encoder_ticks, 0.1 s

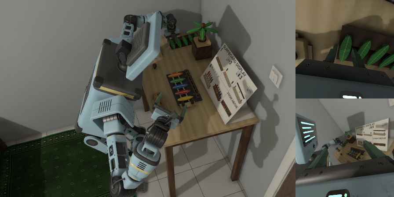R joints 48 70 29 125 -40 61 0, 361 -278 436, 33 94 -7, 86 -33 -39, 110. L joints 115 93 -98 78 -87 78 93, 365 693 22, 1 0 -100, 95 30 1, 44. Torso joints 386. Base. Camera 373 -1097 1379, -10 66 -74, 99 4 -10
2589,2842,2375,3465,1593,2745,2049,110,3354,3106,929,2938,1058,2931,3101,44,386,0,0,2048

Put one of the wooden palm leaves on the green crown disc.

2589,2842,2375,3465,1593,2745,2049,110,3354,3106,929,2938,1058,2931,3101,4,386,0,0,2048
